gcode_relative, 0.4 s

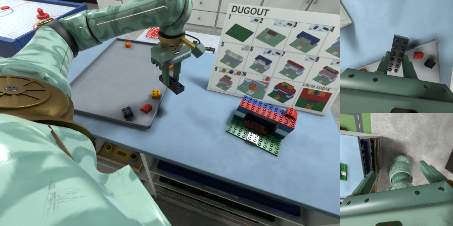R 339 -322 296, 0 0 -100, -63 -78 0, 110. L 460 367 110, 0 0 -100, -100 3 0, 30. Base. Head 50 51. Camera 191 58 444, 41 48 -78, 76 -65 0

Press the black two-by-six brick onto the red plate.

T2 G91 G1 X65.4 Y-94.7 Z13.9 A-0.3 B0.0 C6.4 S0.5
